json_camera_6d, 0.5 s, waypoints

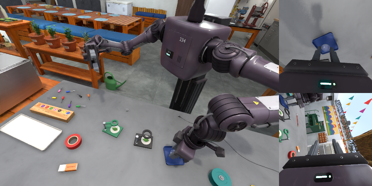R -191 -130 548, 37 52 -78, -2 -83 -56, 46. L 140 237 515, -29 65 71, -49 53 -69, 29. Camera 1384, 6 -77 -64
{"right": {"position": [-0.191, -0.130, 0.548], "rotation": [0.931, -0.221, 0.291, -0.022, -0.828, -0.560], "gripper": 0.046}, "left": {"position": [0.140, 0.237, 0.515], "rotation": [0.821, 0.546, -0.165, -0.493, 0.534, -0.686], "gripper": 0.029}}

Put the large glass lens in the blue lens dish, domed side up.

{"right": {"position": [-0.191, -0.130, 0.548], "rotation": [0.931, -0.221, 0.291, -0.021, -0.828, -0.560], "gripper": 0.046}, "left": {"position": [0.139, 0.247, 0.523], "rotation": [0.821, 0.546, -0.165, -0.493, 0.534, -0.687], "gripper": 0.024}}
